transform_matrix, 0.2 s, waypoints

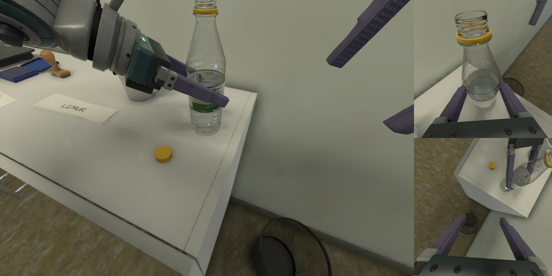R 348 -52 168, 1 28 -96, 90 41 13, 80. L 411 120 87, 58 -60 -56, -72 -69 0, 62. Camera 173 31 231, 63 26 -73, 39 -92 0
right matrix: -0.432 0.902 0.006 0.348 0.866 0.413 0.283 -0.052 0.252 0.127 -0.959 0.168; gripper: 0.080
left matrix: 0.384 -0.721 0.577 0.411 -0.401 -0.693 -0.599 0.120 0.832 -0.001 -0.556 0.087; gripper: 0.062

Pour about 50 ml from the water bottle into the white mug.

right matrix: -0.432 0.902 0.006 0.348 0.866 0.412 0.283 -0.052 0.253 0.127 -0.959 0.168
left matrix: 0.392 -0.716 0.578 0.411 -0.390 -0.698 -0.601 0.120 0.834 0.010 -0.552 0.087; gripper: 0.080
